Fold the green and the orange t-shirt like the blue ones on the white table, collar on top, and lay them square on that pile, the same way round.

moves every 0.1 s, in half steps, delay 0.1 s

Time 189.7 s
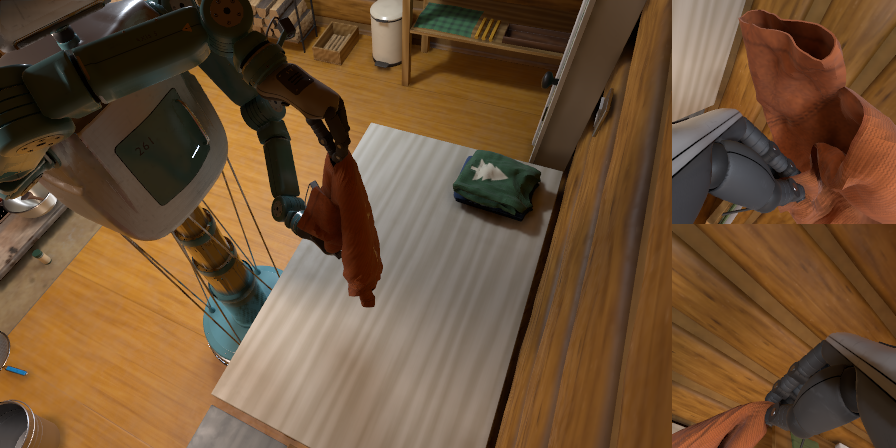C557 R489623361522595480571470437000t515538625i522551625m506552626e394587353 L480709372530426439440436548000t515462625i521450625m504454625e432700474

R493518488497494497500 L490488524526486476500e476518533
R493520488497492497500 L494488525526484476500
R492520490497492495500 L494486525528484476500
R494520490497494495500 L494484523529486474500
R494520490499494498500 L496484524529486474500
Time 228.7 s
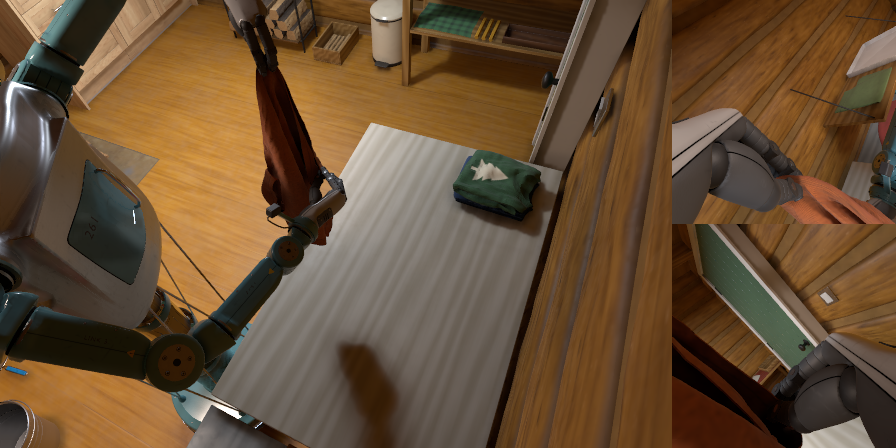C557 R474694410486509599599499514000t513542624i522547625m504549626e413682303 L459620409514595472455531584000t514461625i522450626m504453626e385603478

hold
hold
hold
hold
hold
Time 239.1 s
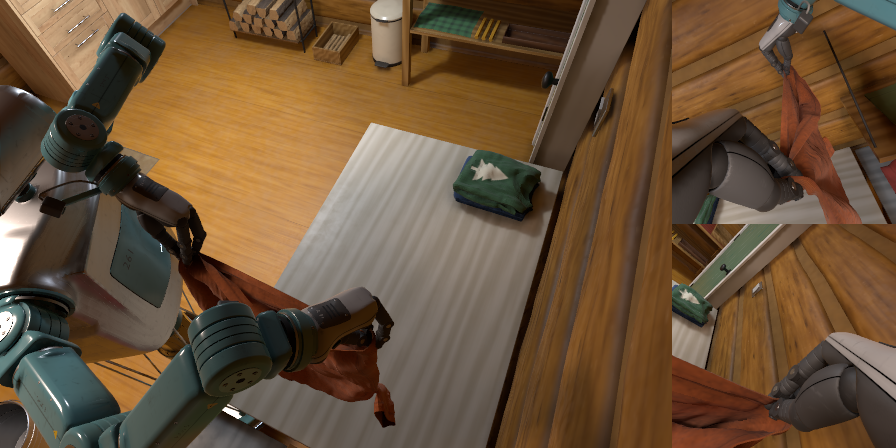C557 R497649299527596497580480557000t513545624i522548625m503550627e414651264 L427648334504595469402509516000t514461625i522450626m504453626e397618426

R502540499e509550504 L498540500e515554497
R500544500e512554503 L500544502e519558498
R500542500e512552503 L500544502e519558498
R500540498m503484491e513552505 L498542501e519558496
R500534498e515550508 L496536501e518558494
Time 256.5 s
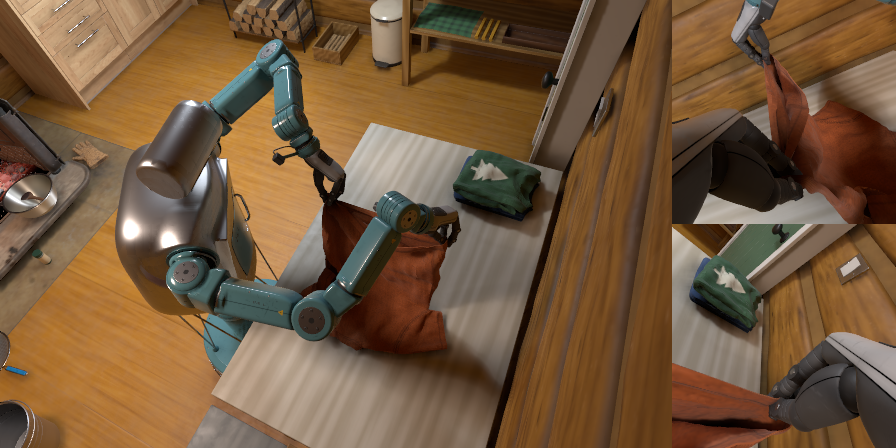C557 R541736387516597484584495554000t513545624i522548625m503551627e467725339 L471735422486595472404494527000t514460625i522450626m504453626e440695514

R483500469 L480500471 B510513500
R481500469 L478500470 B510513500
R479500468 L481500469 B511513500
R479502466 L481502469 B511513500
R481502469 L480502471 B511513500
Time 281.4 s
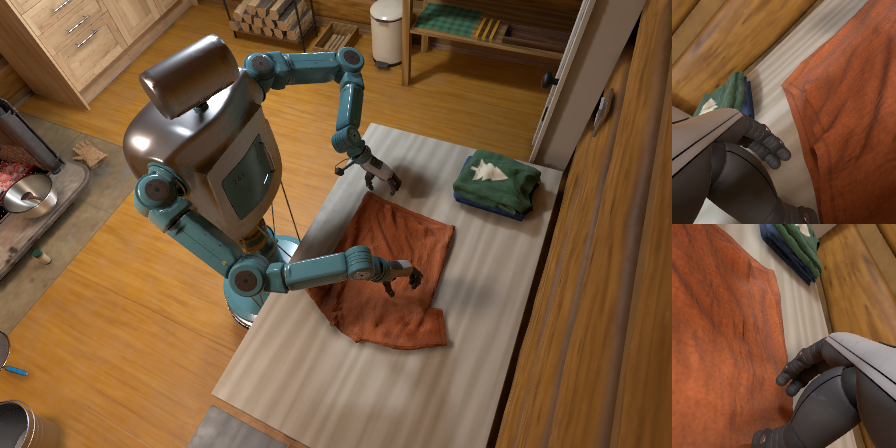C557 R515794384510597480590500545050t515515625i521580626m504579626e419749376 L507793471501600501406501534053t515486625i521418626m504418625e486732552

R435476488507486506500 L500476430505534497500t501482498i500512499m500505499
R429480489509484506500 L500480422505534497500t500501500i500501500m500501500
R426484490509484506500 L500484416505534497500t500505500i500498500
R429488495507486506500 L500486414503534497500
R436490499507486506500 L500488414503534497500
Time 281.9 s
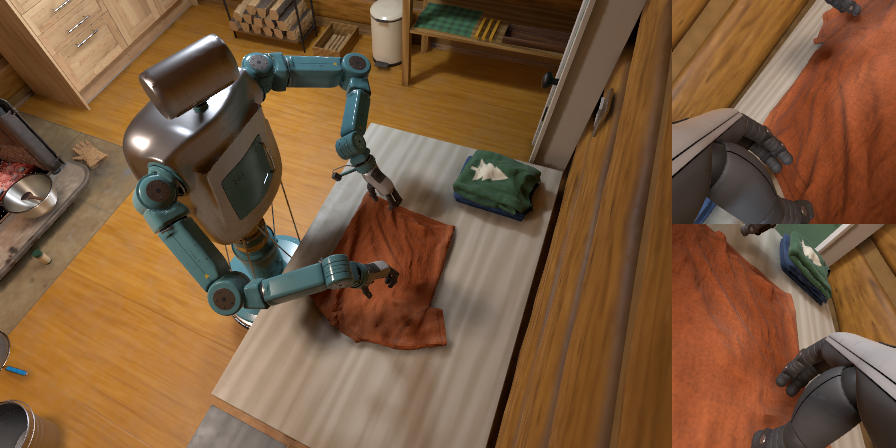C557 R498788382507599487583501556050t515515625i521579626m504579626e406751365 L507787453505600505421500561046t515483625i521422626m504421625e491730539

R446492503507486506500 L501492418503534497500e512488433
R459498509507488506500 L503498418503532495500e510488434
R469502511507490506500 L503502420503530495500e504494433
R472506514505490505500 L502504416501530494500e498498430
R472506514503490503500 L503504412501530494500e495496425
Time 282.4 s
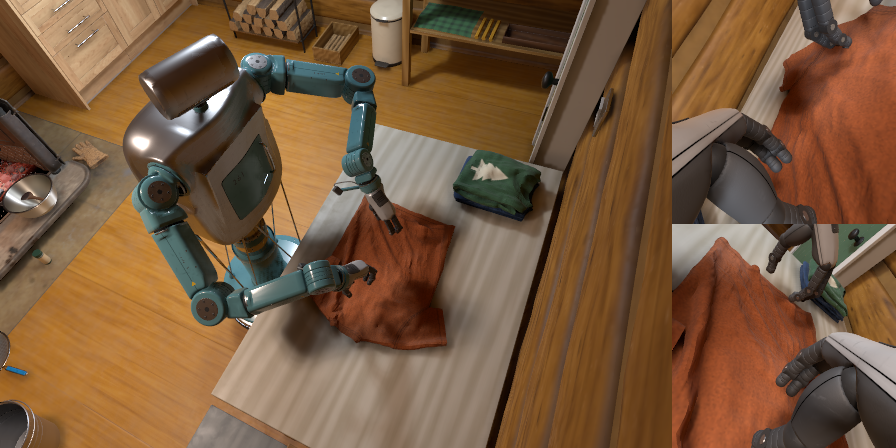C557 R486786383505600493576501565050t515515625i521579626m504579626e398752360 L508785433510599507441500580050t515486624i521421626m504421625e494728520

R472508514503490503500 L504508408501530494500e490498421
R474510512503490505500 L503510410501530494500e484500420
R480512514503490505500 L502512414502530492500e479500423
R482514514503492503500 L502514422502530492500e477500426
R485518511505492503500 L502516433501532494500
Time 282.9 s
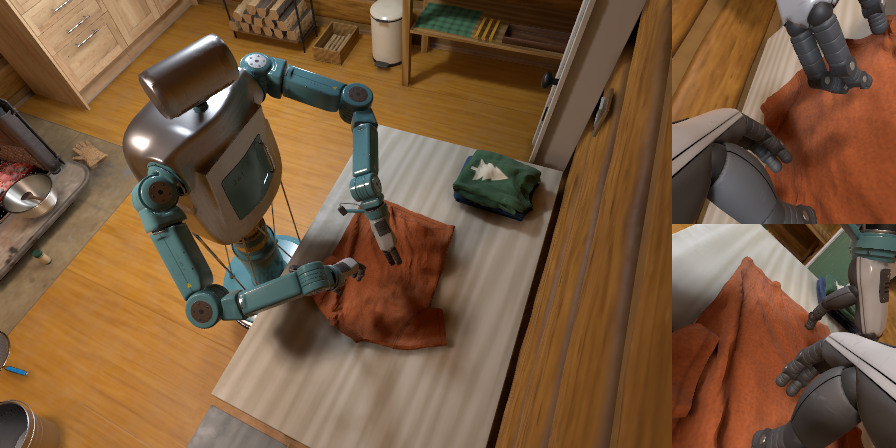C557 R478788387501600496569502572050t515515625i521579626m504579626e394753359 L509787407517598505468501595050t515486624i521421626m504421625e491727499

R488520507505492503500 L503518445499530494500
R492524506503494503500 L501526461499524494500
R497530505501496502500 L500534473501518494500
R499540506 L498544483501514496500
R501544504 L499548487499510498500
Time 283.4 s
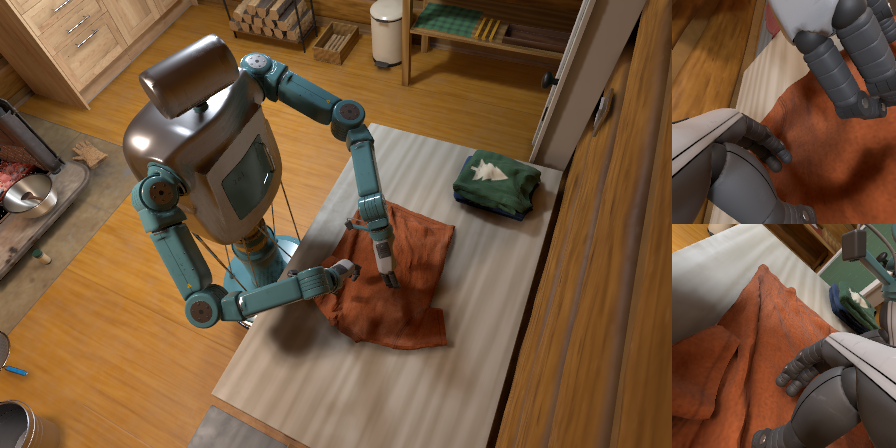C557 R475793389499600500565501576050t515515625i521579626m504579626e393755360 L510792394522597502489500599050t515486624i521421626m504421625e484730486

R499538504 L501542494499506498500
R500528502 L500530498500504498500
L498516500
hold
R502500500
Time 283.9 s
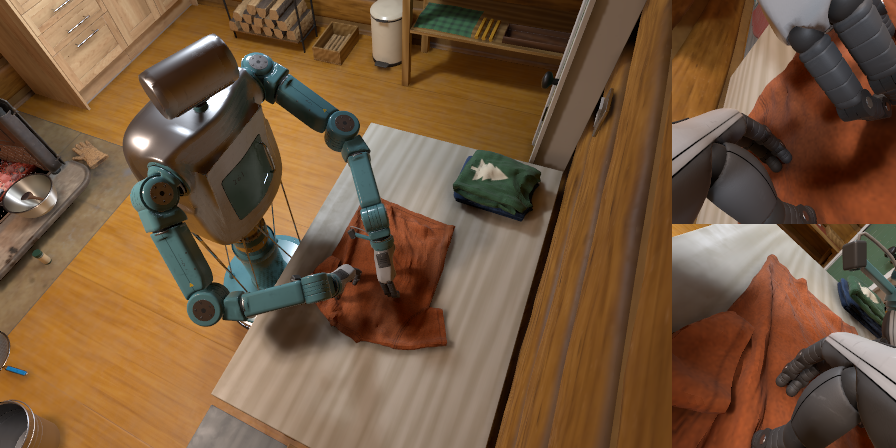C557 R475803390499600500565501576050t515515625i521579626m504579626e392758362 L510803392524597501497500600050t515486624i521421626m504421625e480735482

hold
L502500500
L502502500
L502504499
L500508498
L500508500
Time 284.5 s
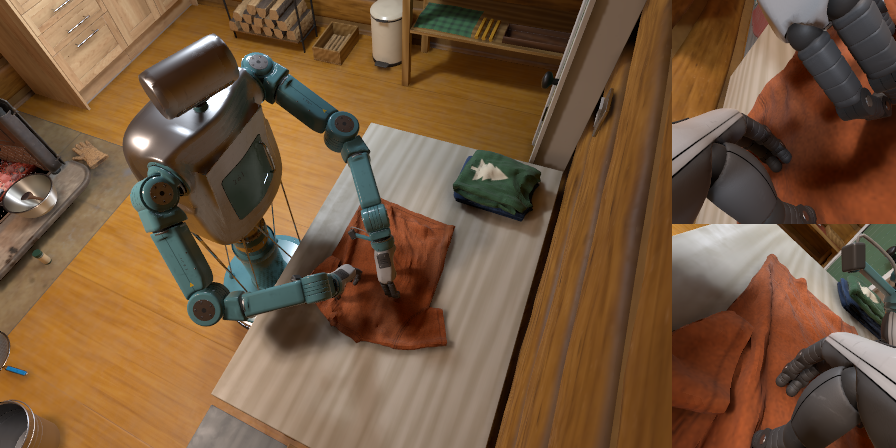C557 R475803390499600500565501576050t515515625i521579626m504579626e392758363 L510803392524597501496500600050t515486624i521421626m504421625e480735482

L500508500
L502508500
L502508500
hold
L501508502i501499500
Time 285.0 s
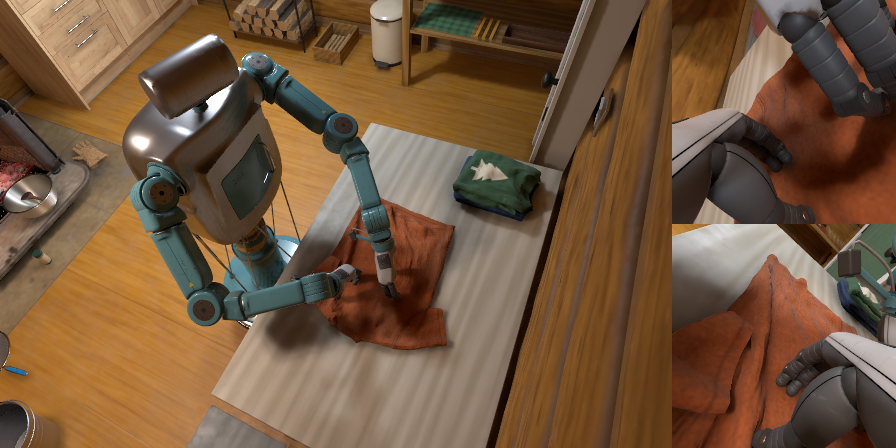C557 R475803390499600500565501576050t515515625i521579626m504579626e392758363 L510804392524597500497501600049t515486624i521422625m504421625e479736481

hold
Li501498500
L501508502502500500500
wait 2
Li500498501
R500502498
Li500497501
R500504498
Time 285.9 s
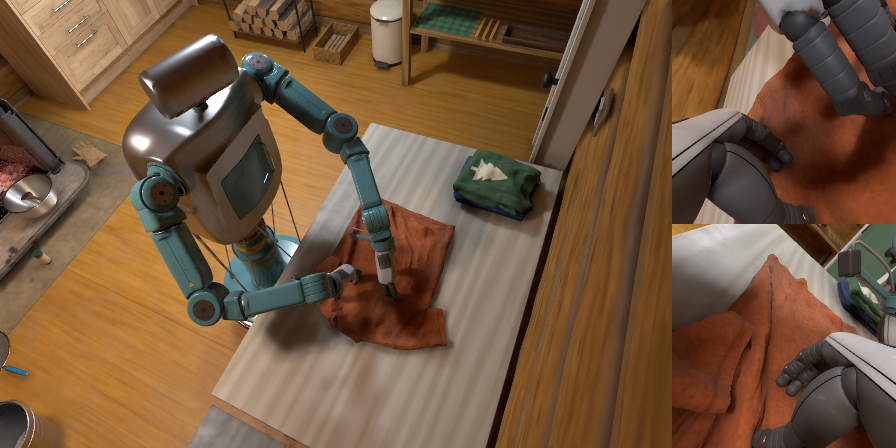C557 R475803390499600500565501576050t515515625i521579626m504579626e392758363 L510804392524597499497501600049t515486624i521422625m504421625e479736481

hold
hold
R500502502
R495502505 L501506502
R490504508 Li501497500
R485504513
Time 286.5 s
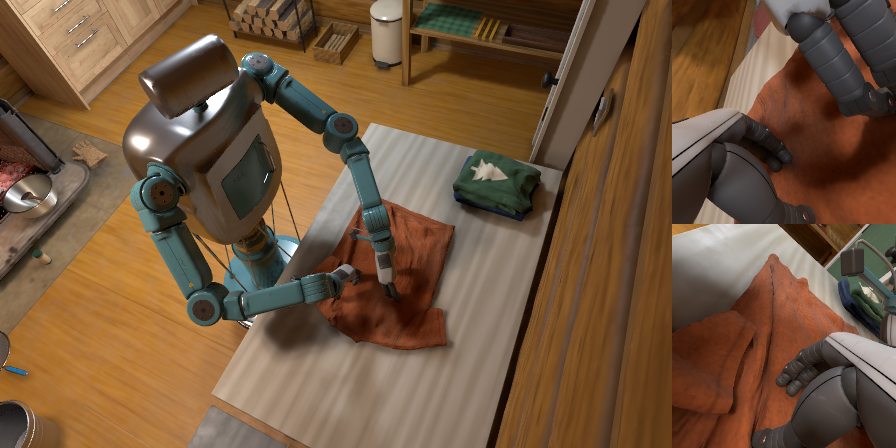C557 R475803390499600500565501576050t515515625i521579626m504579626e392758363 L510804392524597499497501600050t515486624i521421626m504421625e479736481

R479502518 Li500497500
R473502520 L500508502i500497500
R473502520
R472504522
R472504522
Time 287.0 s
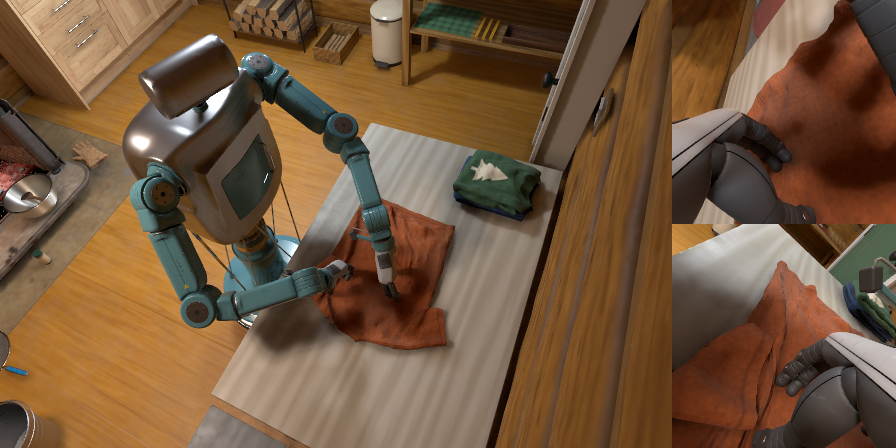C557 R469804395499600500565501576050t515515625i521579626m504579626e386760362 L510804392524597499497501600050t515486624i521420625m504421625e479736481

R470502524
R470502524t501499500
R470502522t502499499
R470504522
R470502524
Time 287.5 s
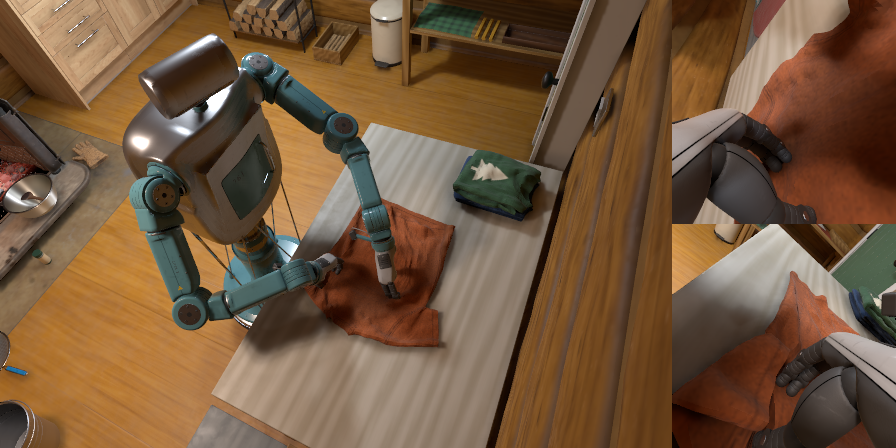C557 R461804401499600499565501576050t515514625i520580626m504579626e380761361 L510804392524597499497501600050t515486624i521420625m504421625e479736481

R469502525m500501499 Lt499500500
R467504525500498502500 Li500497501
R470504524
R472502522i501499499
R470502524t500500501m500499501
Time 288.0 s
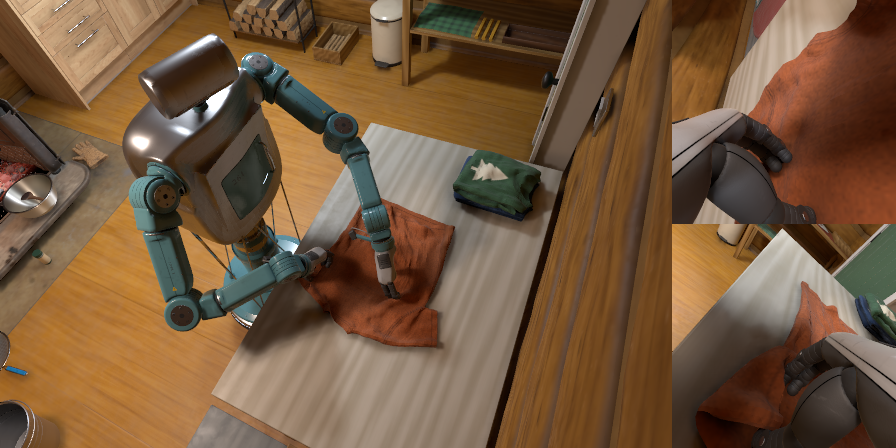C557 R453804407499600499565501576051t515514624i521580626m504580625e374763361 L510804392524597499497501600050t515486624i521421626m504421625e479736481

R470504524
R470504524 Li500497500
R470502524i500500501 L503506503
R469504525m502499500
R467504527 L504506501
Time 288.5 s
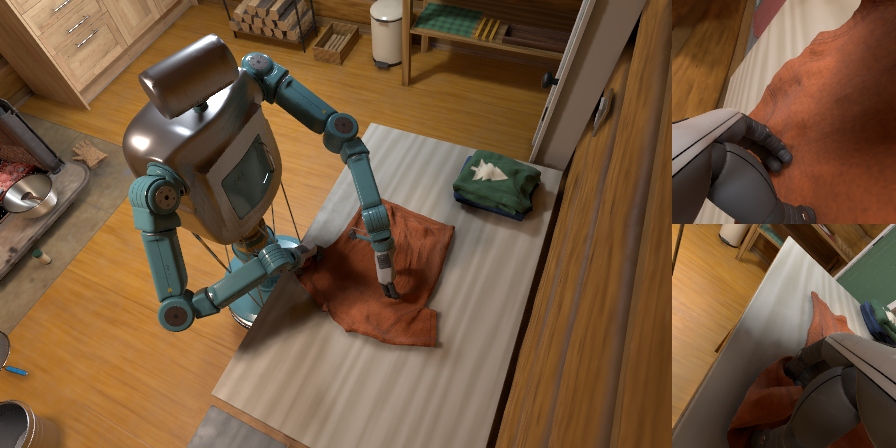C557 R446804412500600499565501576051t515514625i522579625m502581626e369763362 L510804392524597499497501600050t515486624i521421625m504421625e479736482

R470502524
R473502520m501499500
R477502517
R485502513 L501506502
R489502510i500501500
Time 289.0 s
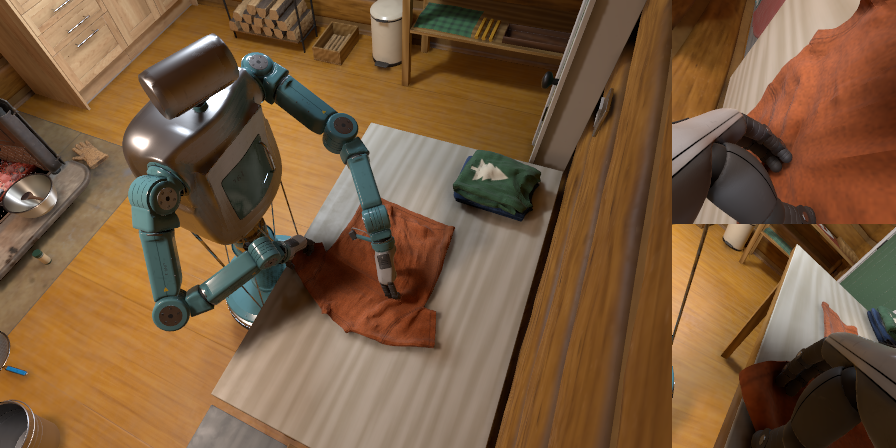C557 R439804418499600499565501576050t515514625i521579626m505579625e364764363 L510804392524597500497501600050t515486624i521421625m504421625e479736481

hold
R498502500
Rm500501500
R500502500 L501508502
Ri500500499
hold
Rt500501499i500499499m500499500 Lt501499500i500499500m500501500
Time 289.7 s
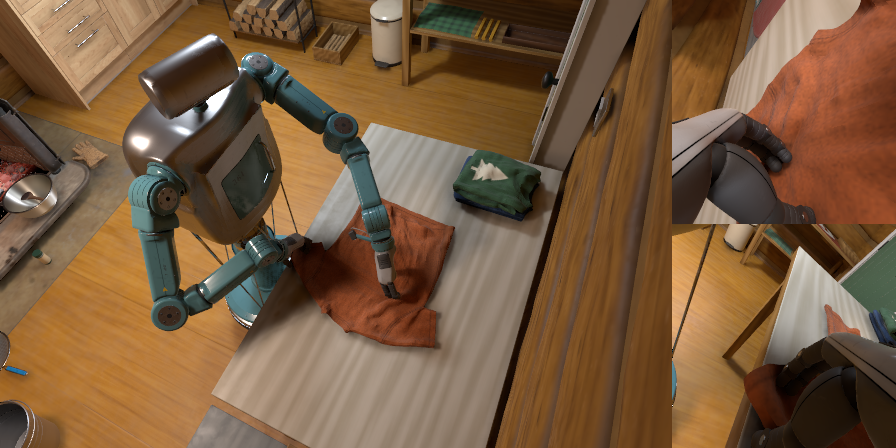C557 R437804420499600499565501576050t515514625i521579625m505579625e363764363 L510804392524597499497501600050t515486624i521421625m504421625e479736481

R500494500t500505499i500496500m500495500 L503500503t501495500i500504500m500505500
R500484498t500505500i500496501 L501490502t501490499i500506499m500503499
R502470499t500501500i500499501m499500500 L501474502t502476495i500516497m500507498
R500460500t500510499i500494500m500498500 L499460504t503467490i499522495m500511497
R500460500500502500500t499500500i500499500m500500501 L498456510500496502500t499507501i500497501m500500501
R500468498500506500500t500509499i500494499m500496500 L497462512500492502500
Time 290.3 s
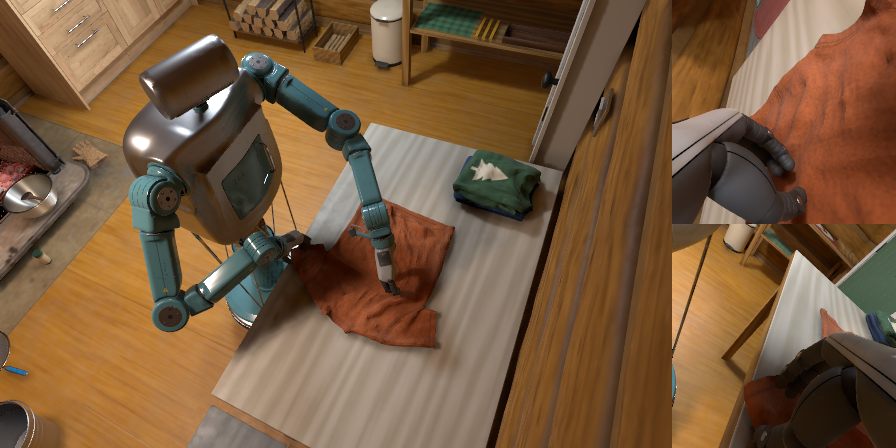C557 R437799420499600499565501576041t515520624i521575625m504576625e365763362 L510800393524597500497500600014t517462620i521437622m504430623e482734483

R502482499t500497500i500501500m500499500 L500480510
hold
Rm500501500 L500500500
hold
R501498496500502500500t500494500i500505500m500505500 L501498506500498500500
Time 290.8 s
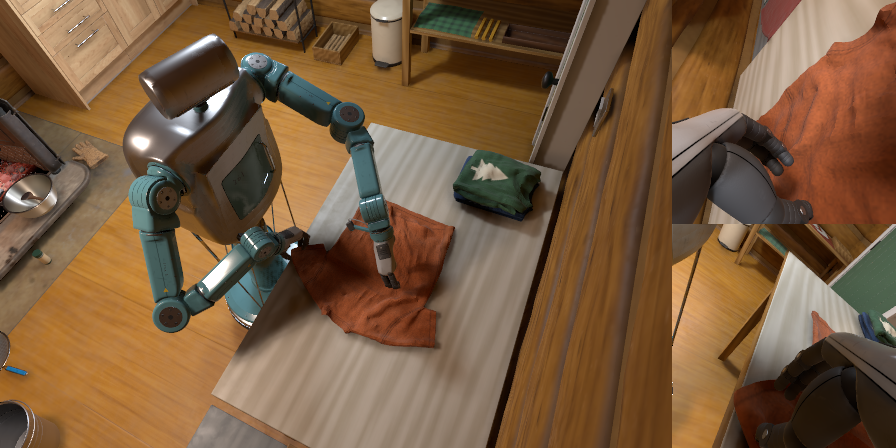C557 R437794419499600499567501575039t515520624i521574625m504574625e366763361 L510795394523597501493501600039t515480624i521426625m504426625e484731487

R502494490500506500500t500489500i500510500m500511500 L500496518500496502500
R502490482500514500500t500485500i500515500m500515500 L498490533499492504500
R504486474500520500500t500483500i500517500m500517500 L499486547499490504500
R508484465500524498500t500483501i500517500m500517500 L498482559499486504500
R512482460500528498500t500485500m500514500 L496482567499484506500
